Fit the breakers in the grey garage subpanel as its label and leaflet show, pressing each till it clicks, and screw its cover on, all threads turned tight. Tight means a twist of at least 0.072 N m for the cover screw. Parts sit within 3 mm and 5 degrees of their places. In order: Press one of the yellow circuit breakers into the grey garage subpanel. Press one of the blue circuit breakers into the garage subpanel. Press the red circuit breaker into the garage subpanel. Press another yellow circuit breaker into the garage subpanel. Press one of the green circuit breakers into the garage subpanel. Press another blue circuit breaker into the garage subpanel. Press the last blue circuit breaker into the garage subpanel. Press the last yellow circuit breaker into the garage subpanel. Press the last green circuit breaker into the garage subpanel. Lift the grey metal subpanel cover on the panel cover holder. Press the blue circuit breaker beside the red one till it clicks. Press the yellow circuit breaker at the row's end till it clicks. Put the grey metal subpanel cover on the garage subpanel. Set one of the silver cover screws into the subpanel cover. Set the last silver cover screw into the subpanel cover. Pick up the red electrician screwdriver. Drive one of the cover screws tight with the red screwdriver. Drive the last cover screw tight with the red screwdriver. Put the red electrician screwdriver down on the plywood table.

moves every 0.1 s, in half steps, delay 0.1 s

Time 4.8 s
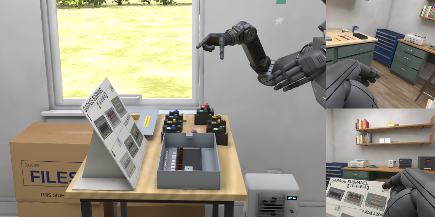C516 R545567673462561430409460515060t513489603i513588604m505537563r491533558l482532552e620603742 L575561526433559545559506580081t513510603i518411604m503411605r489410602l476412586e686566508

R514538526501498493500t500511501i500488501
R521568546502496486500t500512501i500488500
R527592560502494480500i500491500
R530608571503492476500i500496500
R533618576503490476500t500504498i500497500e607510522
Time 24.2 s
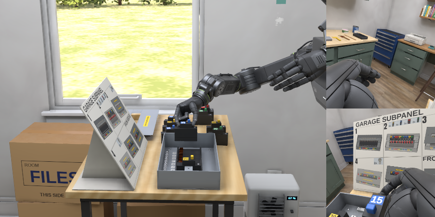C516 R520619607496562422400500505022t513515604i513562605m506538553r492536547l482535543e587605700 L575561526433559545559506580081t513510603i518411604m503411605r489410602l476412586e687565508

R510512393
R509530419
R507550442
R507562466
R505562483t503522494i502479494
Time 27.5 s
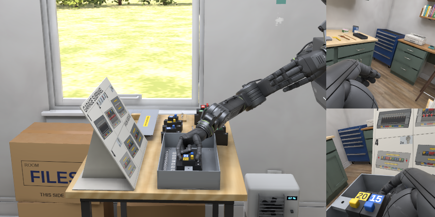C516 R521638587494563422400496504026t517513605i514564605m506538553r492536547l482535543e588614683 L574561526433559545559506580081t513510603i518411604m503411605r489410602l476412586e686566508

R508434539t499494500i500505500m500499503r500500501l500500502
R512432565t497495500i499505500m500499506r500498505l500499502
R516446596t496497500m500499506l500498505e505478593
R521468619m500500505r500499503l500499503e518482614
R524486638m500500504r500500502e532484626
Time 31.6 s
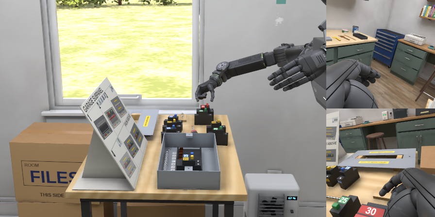C516 R548635745495565424400500506033t513508605i513570605m506536562r492534555l482533550e639585754 L575561526433559545559506580081t513510603i518411604m503411605r489410602l476412586e686566508

R502546477
R501534487
hold
hold
hold
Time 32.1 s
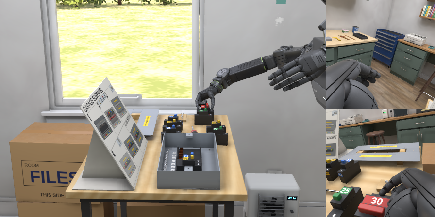C516 R548641743495565424400500507033t513508605i513570605m506536562r492534555l482533550e639588753 L575561526433559545559506580081t513510603i518411604m503411605r489410602l476412586e686566508

R503504497499500499500
Rm499500501
hold
Rt500503500i500497500m500500501
Rt500508500i500491500
Rt500512500i500489500
Rt500505500i501495500m501500500
R501504499t500511498i501489498m500500498r500500498l501500499
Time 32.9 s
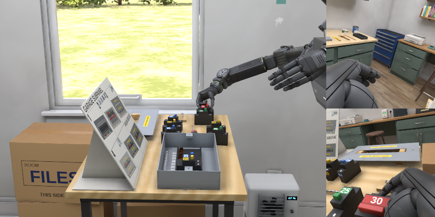C516 R548641743494565424400500507023t513514605i512564605m505536562r492534555l482533550e639588753 L575561526433559545559506580081t513510603i518411604m503411605r489410602l476412586e686566508

Rt501518496i502482496m500500497l501500498
Rt501520495i502481495r500500497
Rt501522495i502479495m500500497l500500498
Rr500500498l500500498
Rm500500497r500500498
R503498497r500500498l500500498
R503472497
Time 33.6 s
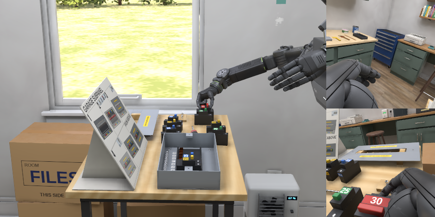C516 R548641742495564424400500507022t513515605i512562605m505538557r492534551l482533546e639588753 L575561526433559545559506580081t513510603i518411604m503411605r489410602l476412586e686566508

R503440497m500500498r500500498l500501498
R500400492t502519496i503483496m500500498r500500498
R498376479t503521495i504481495m500500498l500501498
R493386442t503522494i503479494m500500498r500501498
R485412406m500500498l500501499
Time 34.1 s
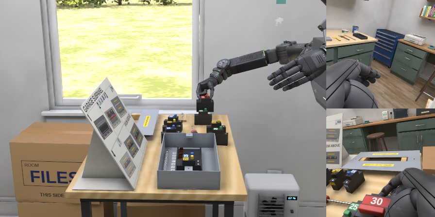C516 R547625739495565424400500507022t512515604i513562605m505537555r492534548l482534543e643581755 L575561527433559545559506580081t513510603i518411604m503411605r489410602l476412586e686566508

R480448374m500500498
R476472357
R476488348r499501499
R475494345
R475496345
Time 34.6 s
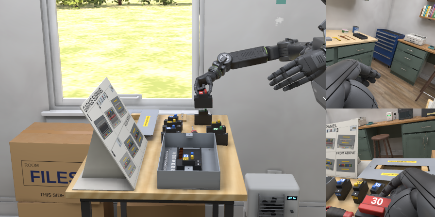C516 R543619716495565424400501507022t512515604i512562605m505537553r492535547l482535543e642580755 L575561526433559545559506580081t513510603i518411604m503411605r489410602l476412586e686566508

R475494345
R474494344e432526479
R474494344e424526474
R475494345e416526467
R475496345
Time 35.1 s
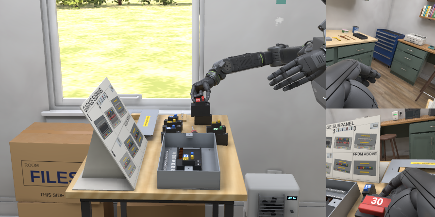C516 R538618686495565424400501507022t512516604i512562605m505537553r491535547l482535543e631585752 L575561526433559545559506580081t513510603i518411604m503411605r489410602l476412586e686565508

R475496345
R475496345
R475496345
R477496347
R476496348
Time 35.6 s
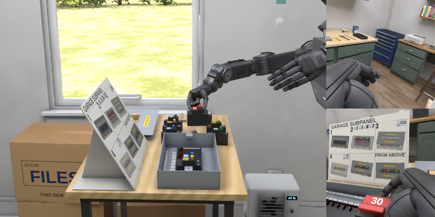C516 R532618655496565424400500506022t512516604i512562605m505537553r491535547l482535543e613593742 L575561526433559545559506580081t513510603i518411604m503411605r489410602l476412586e686566508

R476496348e409540395
R474498347e414536387
R474498347e418526379
R476498348
R476500351
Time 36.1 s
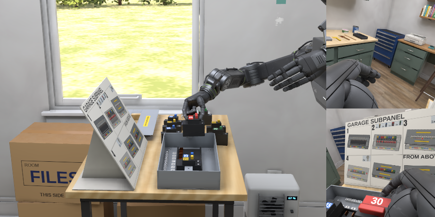C516 R526618622495564424400500506022t512516604i512562605m505537553r491535547l482535543e593602717 L574561526433559545559506580081t513510603i518411604m503411605r489410602l476412586e687566508

R479504365
R483510382
R487530407
R491550432e491522430
R497566459e502526453
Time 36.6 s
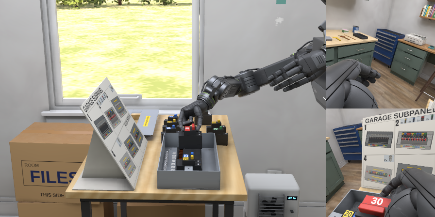C516 R523620601495564424400500506022t512516604i512562605m505537553r491535547l482535543e586605699 L575561526433559545559506580081t513510603i518411604m503411605r489410602l476412586e687566508

R499568480
R501552496
R501528501
hold
hold
